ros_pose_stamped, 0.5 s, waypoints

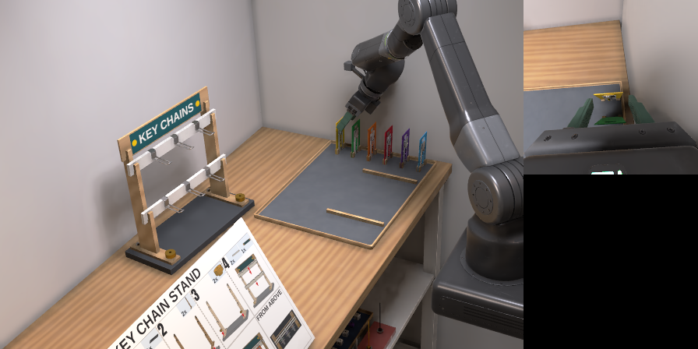R 617 -418 106, 56 0 -83, 0 -100 0, 64. Base. Camera -242 1352 1107, 47 -72 -51, -86 -51 -8
pose: {position: {x: 0.6175, y: -0.4178, z: 0.1059}, orientation: {x: -0.957, y: 0.002, z: -0.290, w: 0.001}}
gripper: {position: 0.0640}
base: {forward: 0.0000, left: 0.0000, turn_left: 0.000}

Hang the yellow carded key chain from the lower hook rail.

pose: {position: {x: 0.6367, y: -0.4143, z: 0.0772}, orientation: {x: -0.956, y: 0.002, z: -0.294, w: 0.001}}
